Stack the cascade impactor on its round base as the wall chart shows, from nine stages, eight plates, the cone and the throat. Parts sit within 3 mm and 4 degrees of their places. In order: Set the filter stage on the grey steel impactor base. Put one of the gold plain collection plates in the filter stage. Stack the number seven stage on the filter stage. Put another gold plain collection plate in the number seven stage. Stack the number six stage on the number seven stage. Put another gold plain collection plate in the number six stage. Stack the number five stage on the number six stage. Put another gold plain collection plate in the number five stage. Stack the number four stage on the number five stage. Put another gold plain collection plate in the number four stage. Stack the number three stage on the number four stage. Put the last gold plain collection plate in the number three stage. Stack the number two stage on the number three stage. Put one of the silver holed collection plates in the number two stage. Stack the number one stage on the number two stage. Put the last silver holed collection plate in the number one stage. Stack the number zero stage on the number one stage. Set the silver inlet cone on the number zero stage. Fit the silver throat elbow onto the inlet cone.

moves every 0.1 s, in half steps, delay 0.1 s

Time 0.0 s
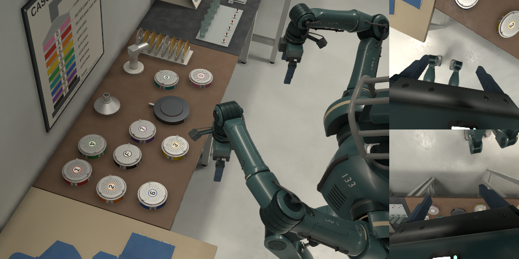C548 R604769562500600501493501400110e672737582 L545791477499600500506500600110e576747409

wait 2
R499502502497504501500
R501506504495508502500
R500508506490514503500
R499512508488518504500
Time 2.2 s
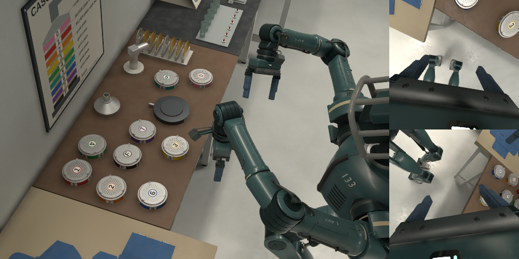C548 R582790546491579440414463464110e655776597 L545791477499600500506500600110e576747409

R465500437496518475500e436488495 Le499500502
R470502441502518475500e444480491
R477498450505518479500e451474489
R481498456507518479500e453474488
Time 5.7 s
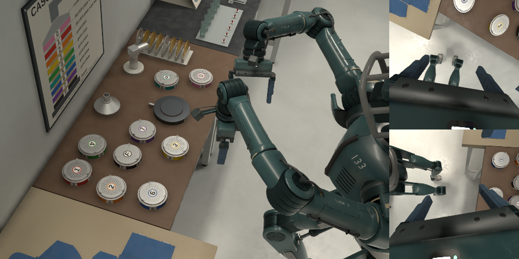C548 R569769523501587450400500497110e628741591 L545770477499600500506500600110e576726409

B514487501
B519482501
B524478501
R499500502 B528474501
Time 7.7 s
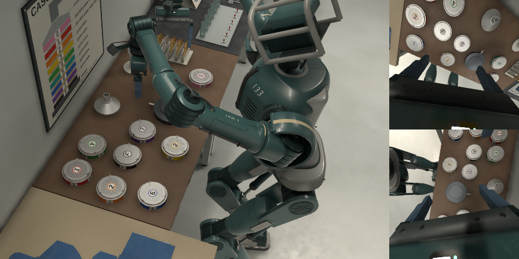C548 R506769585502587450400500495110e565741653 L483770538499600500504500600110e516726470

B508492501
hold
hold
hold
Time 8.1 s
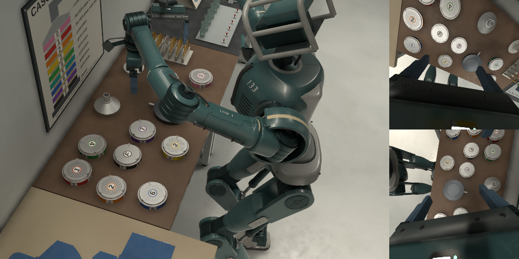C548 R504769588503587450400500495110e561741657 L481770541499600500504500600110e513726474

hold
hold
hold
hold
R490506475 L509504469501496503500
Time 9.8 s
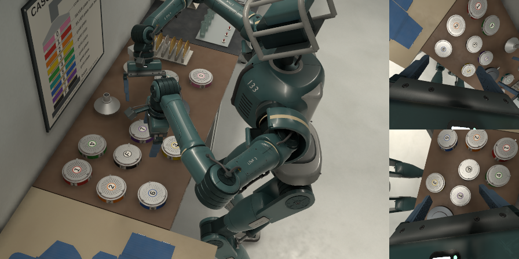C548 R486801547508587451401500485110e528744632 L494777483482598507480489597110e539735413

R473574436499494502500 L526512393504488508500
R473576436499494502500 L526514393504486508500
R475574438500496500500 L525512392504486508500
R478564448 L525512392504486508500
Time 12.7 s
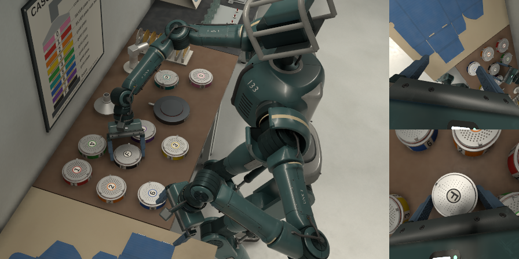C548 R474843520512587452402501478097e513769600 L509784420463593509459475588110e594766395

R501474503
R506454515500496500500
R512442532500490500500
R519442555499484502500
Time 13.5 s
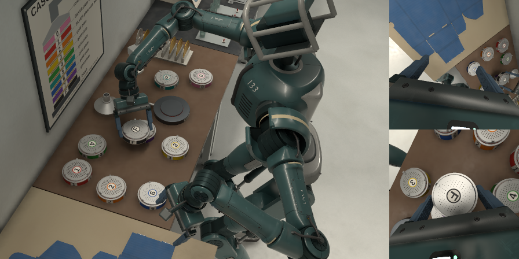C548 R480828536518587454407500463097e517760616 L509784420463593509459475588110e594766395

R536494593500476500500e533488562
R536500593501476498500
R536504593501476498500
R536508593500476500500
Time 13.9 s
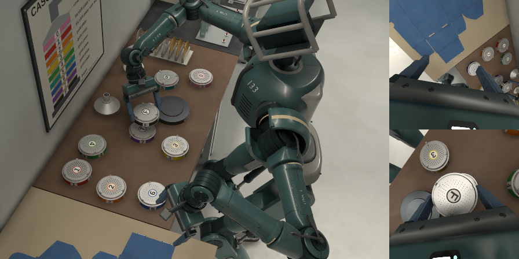C548 R489827558527587458416500445097e524759630 L509784420463593509459475588110e594766395

R533512590500476500500
R528512577500482500500
R520510558501488498500
R512506532
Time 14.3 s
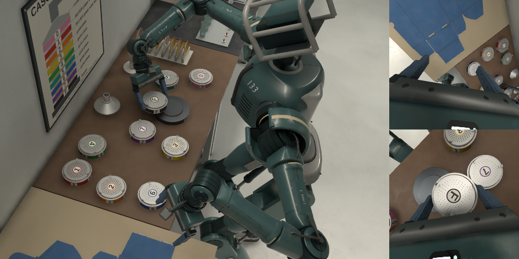C548 R496829576533587463425500434097e533760641 L509784420463593509459475588110e594766395

R503502510500498500500
hold
hold
R532500500
R561504502503500499500e529488527
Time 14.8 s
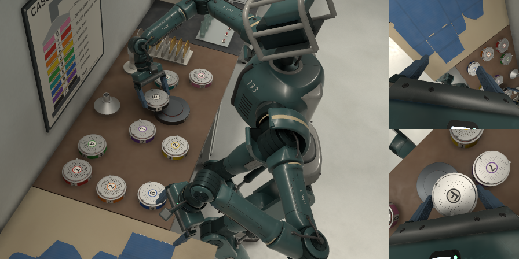C548 R497830579534587463427500432097e535760642 L509784420463593509459475588110e594766395

R566506504
R554510502
R537516502
R521518501
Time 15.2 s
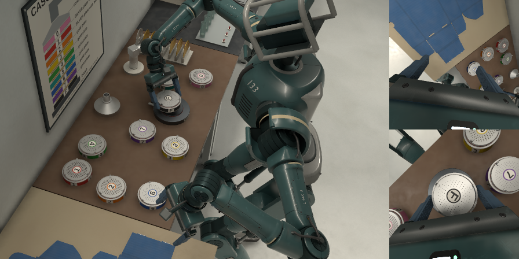C548 R509832579534587464427501432097e541759648 L509784420463593509459475588110e594766395

R508520501
R502522501
R500520500
R500514500
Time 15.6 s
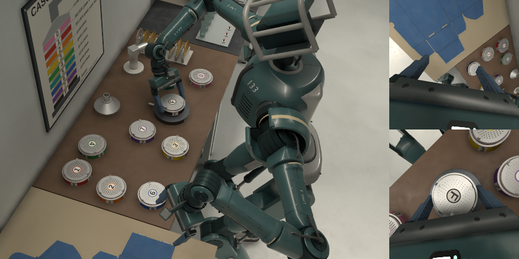C548 R512836579534587464427501432097e542761648 L509784420463593509459475588110e594766395

R500506500
R500502500
hold
hold
R500498500
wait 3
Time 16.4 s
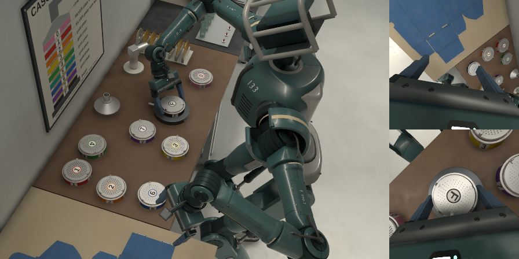C548 R512838579534587464427501432097e542762648 L509784420463593509459475588110e594766395

R500500500500500500513
hold
hold
hold
hold
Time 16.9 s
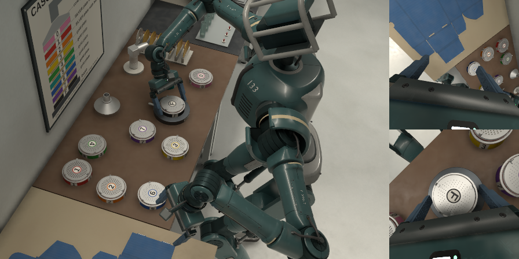C548 R512838579534587464427501432110e542762648 L509784420463593509459475588110e594766395

hold
R500472500
R501444504502500501484
R504432527506496506500
R508438551511490510500
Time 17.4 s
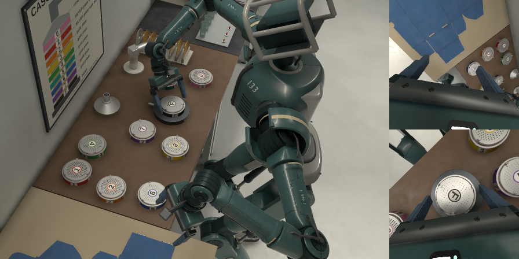C548 R512832579534587465427501432109e543760649 L509784420463593509459475588110e594766395

R512450570516486516500
R514464577518484521500
R512474580519484524500
R512480582519482524500
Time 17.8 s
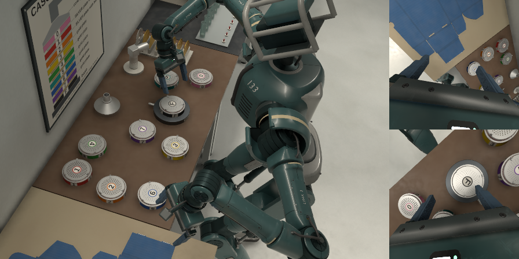C548 R515821593526594477433500426094e554754656 L509784420463593509459475588110e594766395

R513484585519482524500
R513486585519484524500
R512488587519484525500
R512492587517482525500
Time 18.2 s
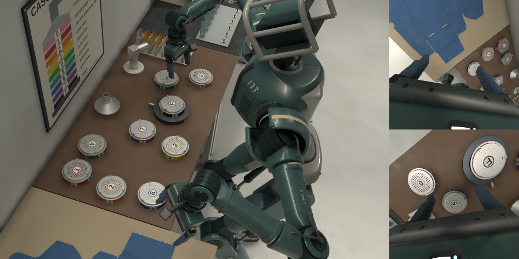C548 R518817611510599493443500418094e570755662 L509784420463593509459475588110e594766395

R512496587516482527500
R510498586514484526500
R510500586514484528500e604526494
R510502586514484528500e604532487
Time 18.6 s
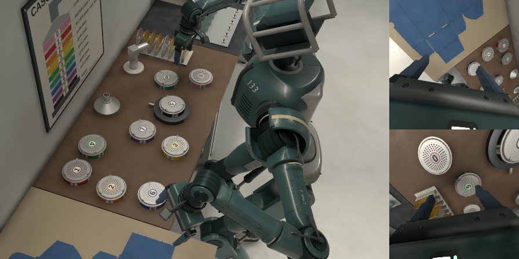C548 R520816630491599505454500411094e591759664 L509784420463593509459475588110e594766395

R510504586512484527500e600534480
R511506584512484527500e598530473
R510508575509486522500
R507510560506492515500
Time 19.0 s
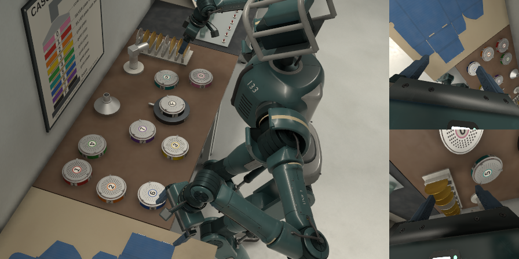C548 R523817649470595511465500406094e613766660 L509784420463593509459475588110e594766395

R505508535504496508500
hold
hold
hold
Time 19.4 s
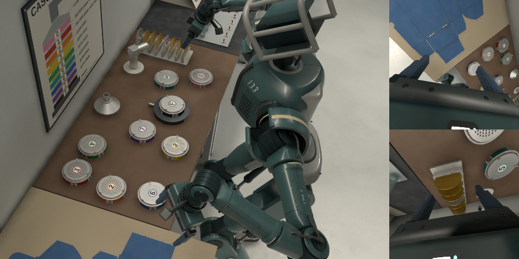C548 R525819657463592512469500405094e620767657 L509784420463593509459475588110e594766395

R506520508
R513544517499502497500
R511564517e505506498
R506570508500502500496
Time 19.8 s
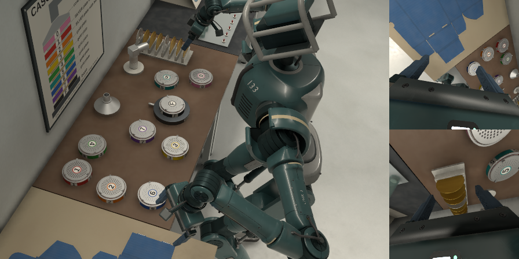C548 R526823659463592512469500405094e620766656 L509784420463593509459475588110e594766395

R502554501
R502532501
R500512500
hold
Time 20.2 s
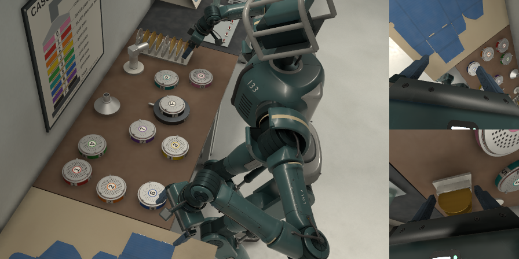C548 R527835660464592513468500405090e619767657 L509784420463593509459475588110e594766395

hold
R500500500498500499482
hold
hold
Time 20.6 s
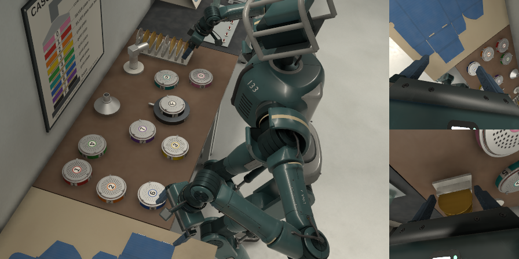C548 R527835660464592512468500405085e619767657 L509784420463593509459475588110e594766395

hold
hold
hold
R500488500502500501493
R500472500502500501504
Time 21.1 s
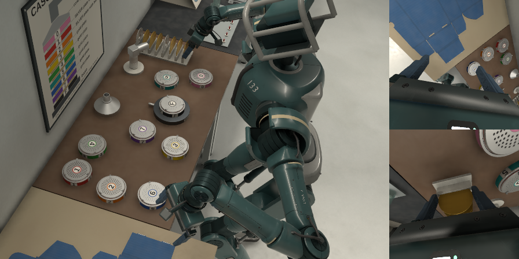C548 R527835660464592512468500405078e619767657 L509784420463593509459475588110e594766395

R500454500e510506495
R499442496499500497500e505506498
R496452473496506488500
R492470449491512478500
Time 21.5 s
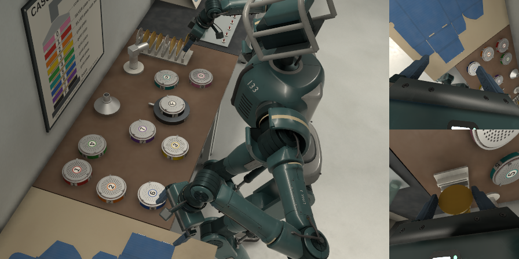C548 R527826659464592512468500405078e621767656 L509784420463593509459475588110e594766395

R492486444489516471500
R494494449487518470500
R495498454485518469500
R492498455485518469500
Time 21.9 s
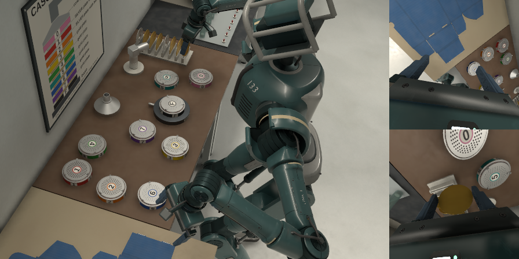C548 R525821647486599507456500410078e607763661 L509784420463593509459475588110e594766395

R492500455483518471500
R493500453483518471500
R495500454482518473500
R492500455482518473500
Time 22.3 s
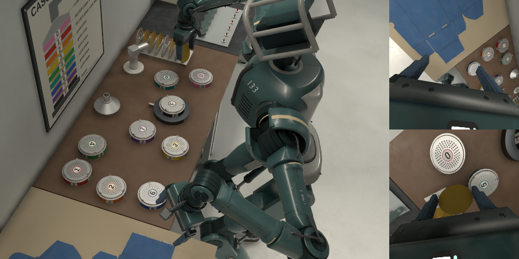C548 R523821639506600496445500416078e591759664 L509784420463593509459475588110e594766395

R492500455479520474500
R492502455478520473500
R492502455477518475500
R492502455476518477500e456492491
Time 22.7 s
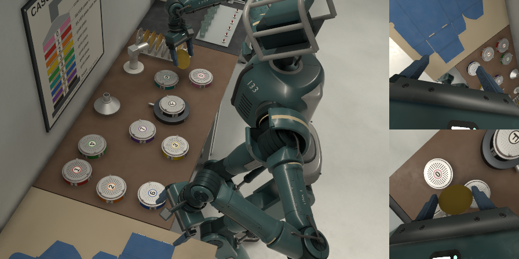C548 R522821629524595479434500425078e579757663 L509784420463593509459475588110e594766395

R492502455476518477500e459494490
R490502454476518477500e463494489
R490502454476518479500
R492502457475518481500
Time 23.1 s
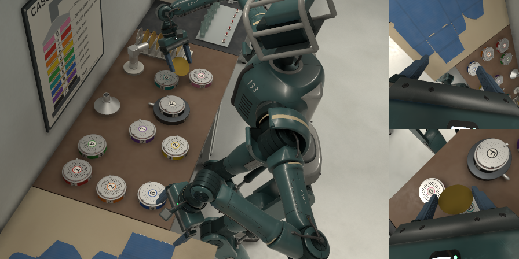C548 R519822618536582457423500436078e569756662 L509784420463593509459475588110e594766395

R492504457473518480500
R492504457473518480500
R492504457472518482500
R492506457472520484500
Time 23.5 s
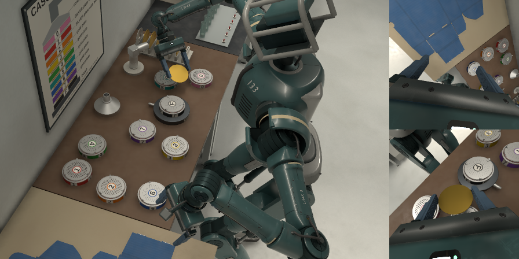C548 R517822608540566436415500447078e563758660 L509784420463593509459475588110e594766395

R490506456469520485500
R490506456471518486500
R492508457475516487500
R494508462482512492500
